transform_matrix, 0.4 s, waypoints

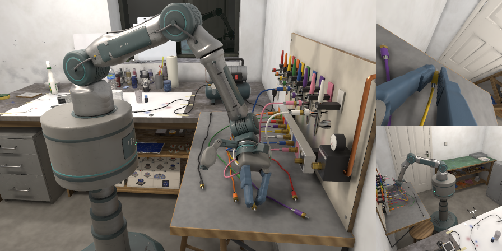R 615 -348 887, 4 -85 -52, -96 -17 21, 12. Base. Camera 545 -966 1363, -14 91 -38, 99 13 -4
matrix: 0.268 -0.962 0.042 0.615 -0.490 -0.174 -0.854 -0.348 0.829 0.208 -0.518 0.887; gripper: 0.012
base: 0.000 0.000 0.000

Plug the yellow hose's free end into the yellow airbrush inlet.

matrix: 0.412 -0.871 0.270 0.546 -0.388 -0.435 -0.812 -0.328 0.824 0.229 -0.517 1.018; gripper: 0.009
